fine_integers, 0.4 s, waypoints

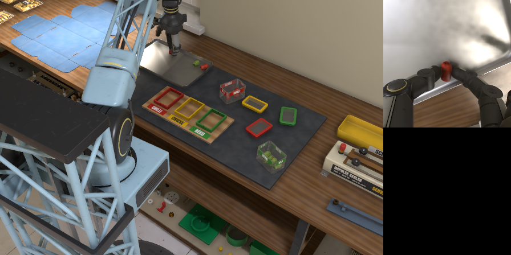R 863 325 40, 0 -1 -100, 63 78 -1, 15, tips 0 -21 176, 30 120 160, 0 17 178, -30 122 160. Base. Camera -445 -563 1119, 61 37 -70, 52 -86 0
86264,32470,4025,-10501,-29592,106,1500,0,-2102,17595,3034,12035,16047,0,1728,17834,-3034,12172,15951,0,0,0

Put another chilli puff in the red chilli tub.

86008,31702,9146,-10514,-29592,90,53,0,-1866,17595,3034,11735,16347,0,1523,17809,-3034,11672,16351,15,-1,0
